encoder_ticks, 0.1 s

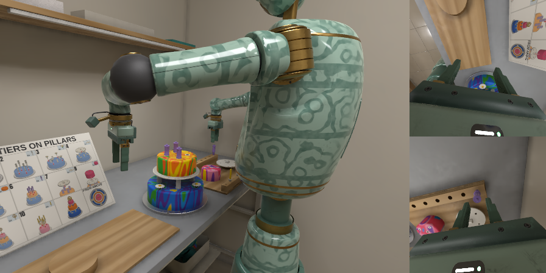R joints 26 65 -28 56 98 -90 22, 363 -645 946, -1 -1 -100, -27 -96 1, 36. L joints 78 33 -91 89 107 -98 -44, 485 168 1031, 1 2 -100, 76 -65 0, 76. Torso joints 474. Base. Camera 53 824 1292, 24 -95 -21, -96 -26 6
2344,2790,1725,2682,3169,1021,2294,36,2939,2423,1014,3062,3268,931,1553,76,474,0,0,2048

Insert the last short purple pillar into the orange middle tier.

2344,2785,1725,2677,3165,1025,2290,36,2939,2423,1014,3062,3268,931,1553,76,474,0,0,2048
